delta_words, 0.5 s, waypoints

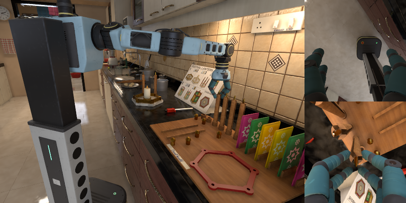R 341 240 812, 1 100 -1, -99 1 14, 18, tips 18 -15 131, 19 18 131, -19 13 130, -19 -13 130. L -528 56 1245, 0 100 0, 94 0 -33, 112, tips 19 66 131, 19 -66 131, -19 -66 131, -19 66 131. Base. Camera 415, 0 32 95, 100 -1 0

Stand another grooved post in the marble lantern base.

R up 15 away 1 close 17t500516493i500475490m500482491r500518491 L right 0 tipaway 0 B500500500
